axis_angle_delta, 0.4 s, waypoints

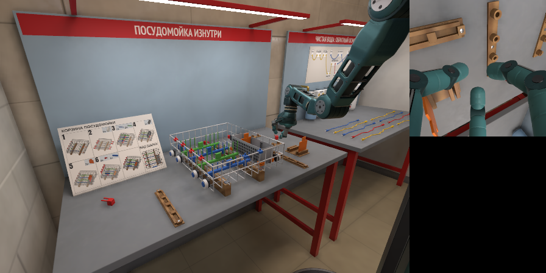R 425 -337 128, 35 -35 -87, 44 -76 48, 25, tips 0 -21 152, 18 10 152, -18 11 152. Base. Camera 135 744 505, 57 -75 -34, -81 -59 -4

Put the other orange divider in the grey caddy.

position: -3.0 -2.5 0.1; rotation: 0.34 -0.02 -0.94 26.7; gripper: 2.6; thumb: 0.0 0.0 0.0; index: 0.0 0.0 0.0; middle: -0.1 0.0 0.0
base: 0.0 0.0 0.0
